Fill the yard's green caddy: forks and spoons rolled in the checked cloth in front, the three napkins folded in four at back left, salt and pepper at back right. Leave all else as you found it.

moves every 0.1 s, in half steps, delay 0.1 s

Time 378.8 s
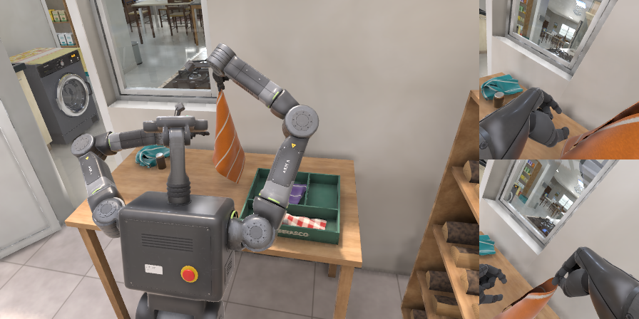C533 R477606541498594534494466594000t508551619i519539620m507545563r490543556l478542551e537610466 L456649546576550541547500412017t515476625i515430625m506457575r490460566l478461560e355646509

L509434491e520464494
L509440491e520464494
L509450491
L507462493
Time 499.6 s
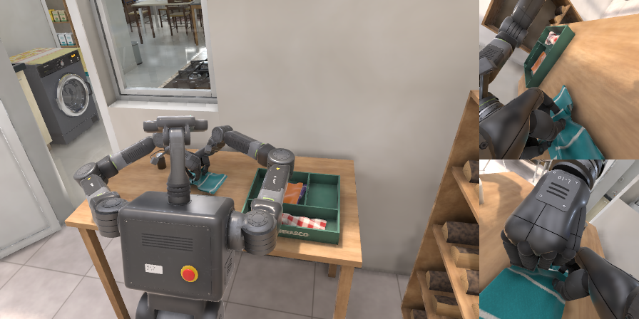C533 R446705554497600493407500537000t516541622i516555624m507545562r490543556l478542551e527663497 L440701537508598521407500537000t515458622i516444624m507455563r490457556l478458551e348675508

R502460498500498500500 L502480496
R502462496 L503472494500498500500
R501460494498496500500 L503460492500496500500
R503452492498496500500 L505452490500494500500
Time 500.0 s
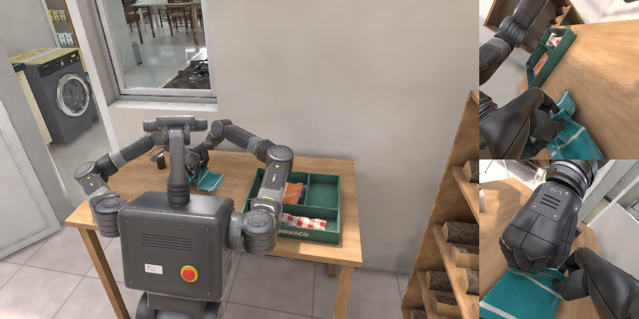C533 R446698554497600492407500536000t516541622i516555624m507545562r490543556l478542551e526660497 L440697536508598521407500536000t515458622i516444624m507455563r490457556l478458551e349673508

R505444488500494500500 L507444487500494500500
R509440485500494500500 L511440483500494500500
R512434481500494500500e504468496 L516436479500494500500
R516434479498494500500e505466494 L520436474498494500500e517464513
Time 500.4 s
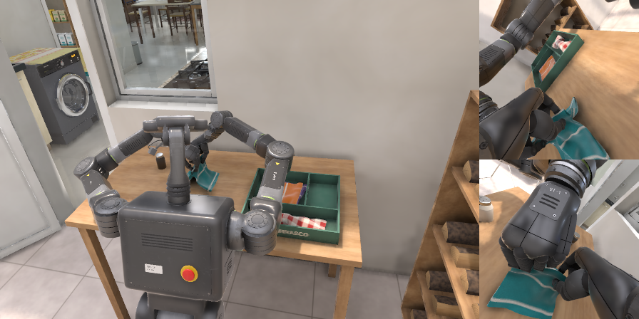C533 R448687552497600492405500532000t516541622i516555624m507545562r490543556l478542551e526655496 L442686534507598521405500532000t515458622i516444624m507455563r490457556l478458551e350668510

R520436472498492500500e511470491 L524440470498494500500
R522440470498492502500e515476489 L525442468500494500500
R525446464500494502500 L529450463500494500500
R527452462500494500500 L533456461500494500500
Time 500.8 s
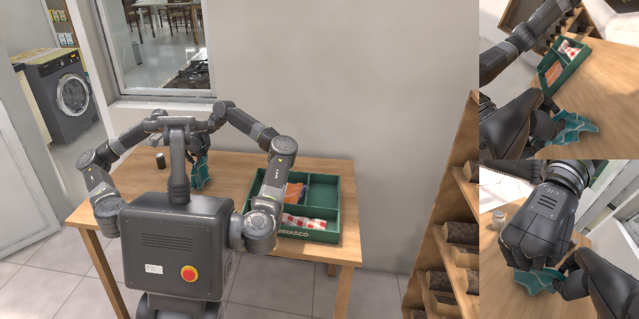C533 R451677547497600491404499528000t516541622i516555624m507545562r490543556l478542551e528650495 L445676529506598521404500528000t515458622i516444624m507455563r490457556l478458551e353663511

R529462461498494500500 L533466461498494502500
R529470463498494500500 L531472463500494500500
R525478468 L526480470500496500500
R520482474500496500500 L522484474
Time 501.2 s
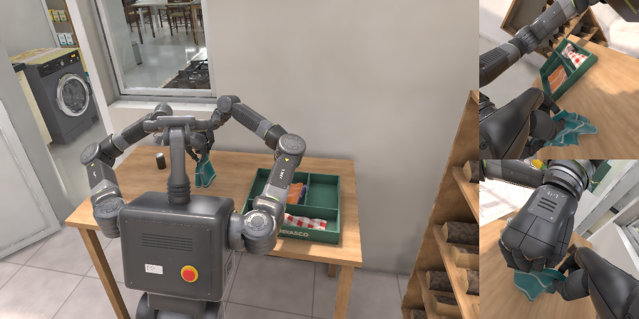C533 R457670540497599490403499525000t516541622i516555624m507545562r490543556l478542551e535647491 L452670522505598521403500524000t515458622i516444624m507455563r490457556l478458551e359657513

R511488483 L513490483498498500500
hold
hold
hold
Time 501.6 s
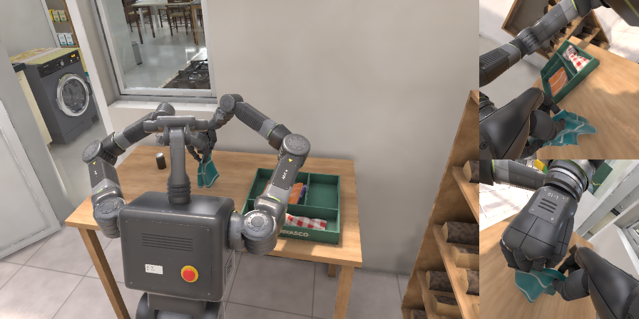C533 R458669538497599490403499523000t516541622i516555624m507545562r490543556l478542551e537647490 L453669520505598520403500524000t515458622i516444624m507455563r490457556l478458551e360656514

L502498498
hold
R502498498
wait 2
R512498495 L510496495
R521498492 L519496492
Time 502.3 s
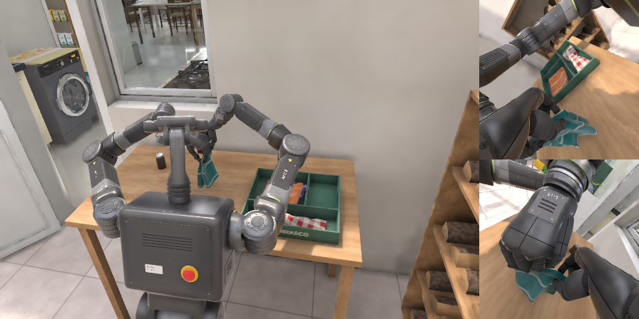C533 R458669538497599490403499523000t516541622i516555624m507545562r490543556l478542551e537647490 L454669520505598520403500524000t515458622i516444624m507455563r490457556l478458551e360656514

R531498489 L531496489
R537496487 L537498489
R541496487 L543498486502500500500
R545496486e533500481 L545498486
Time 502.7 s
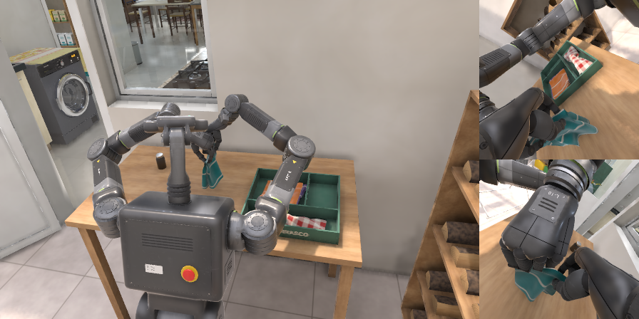C533 R464669536497599490403499523000t516541622i516555624m507545562r490543556l478542551e541648489 L459668518505598520403500524000t515458622i516444624m507455563r490457556l478458551e364655516

R549498484 L551498484
R555498483 L553500484
R559500483 L557502481
R561502483 L561502483
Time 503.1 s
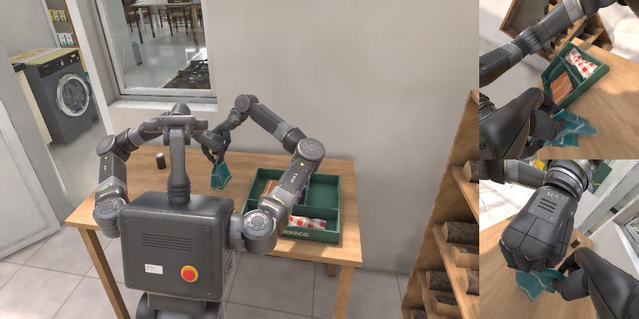C533 R474669534497599490403499524000t516541622i516555624m507545562r490543556l478542551e548649485 L469669516505598520403500524000t515458622i516444624m507455563r490457556l478458551e372653518

R563502481 L563500481e559486509
R565504481e541510468 L565502481e559484507
R567504480 L567504480
R569504480 L569506480
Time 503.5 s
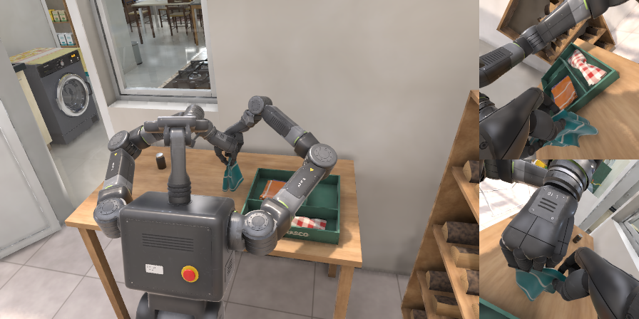C533 R488670530497599490403499524000t516541622i516555624m507545562r490543556l478542551e559652477 L483670512505598520403500524000t515458622i516444624m507455563r490457556l478458551e386649520

R569508480 L569510480
R569512480 L569512480
R569512480 L569514480
R569516480e535512459 L569516480
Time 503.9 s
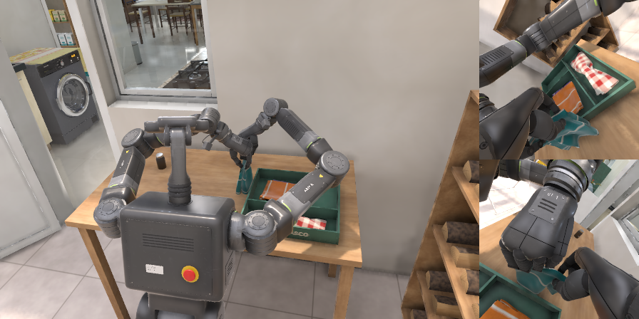C533 R501672527497599490403499523000t516541622i516555624m507545562r490543556l478542551e566655470 L497672509505598520403500524000t515458622i516444624m507455563r490457556l478458551e399649520

R569518480 L567518480
R567520480 L567520480
R565524482 L565526481e559504489
R561528485 L561528483
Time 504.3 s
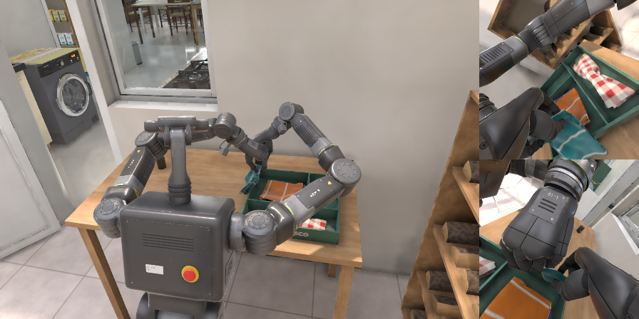C533 R513676524497599490403499524000t516541622i516555624m507545562r490543556l478542551e571657464 L509676506504598520403500524000t515458622i516444624m507455563r490457556l478458551e409649519

R559530485 L557530485e553498485
R557534483 L555534483e547490484
R553534484 L551534486e541482483
R547536486500500498500 L547536486e542482480
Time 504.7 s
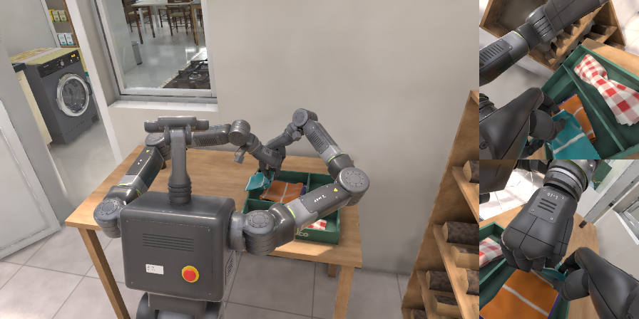C533 R526683521497599490403499524000t516541622i516555624m507545562r490543556l478542551e577662456 L521683503504598520403499524000t515458622i516444624m507455563r490457556l478458551e421647516

R541536488 L541536488e539498485
R535538491 L537538491e535514489
R531538491 L531538491e533522491
R528536494 L527536492
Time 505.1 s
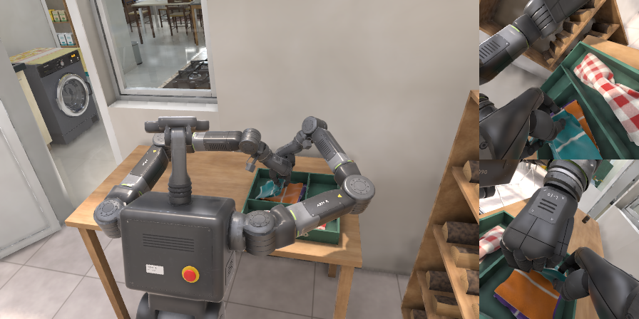C533 R534691519497599490403500523000t516541622i516555624m507545562r490543556l478542551e579665451 L529691501505598520403500524000t515458622i516444624m507455563r490457556l478458551e427648513

R523532492 L521532492
R519530492 L518532495
R514526495 L514528495
R512522497 L510522495
